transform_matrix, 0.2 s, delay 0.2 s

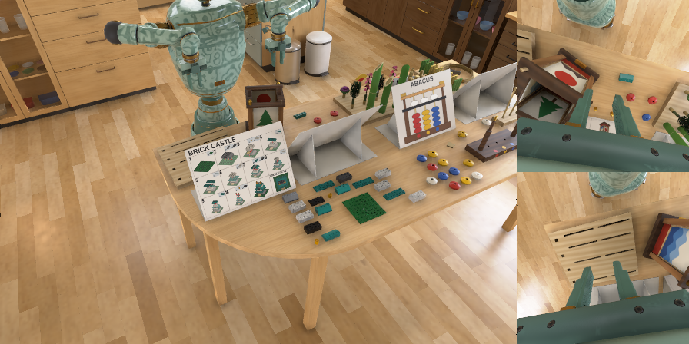R 406 -206 334, 1 0 -100, -1 100 0, 32. L 398 213 329, -1 0 -100, 0 100 0, 32. Base. Camera 1851 -629 1209, -65 32 -69, 46 89 -2
right matrix: -1.000 -0.008 0.009 0.406 -0.008 1.000 0.002 -0.206 -0.009 0.002 -1.000 0.334; gripper: 0.032
left matrix: -1.000 -0.003 -0.009 0.398 -0.003 1.000 0.000 0.213 0.009 0.000 -1.000 0.329; gripper: 0.032
base: 0.000 0.000 0.000

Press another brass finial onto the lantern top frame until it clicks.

right matrix: -1.000 -0.008 0.008 0.406 -0.008 1.000 0.002 -0.206 -0.008 0.002 -1.000 0.334
left matrix: -1.000 -0.003 -0.008 0.398 -0.003 1.000 0.000 0.212 0.008 0.000 -1.000 0.329
base: 0.013 0.069 -0.192
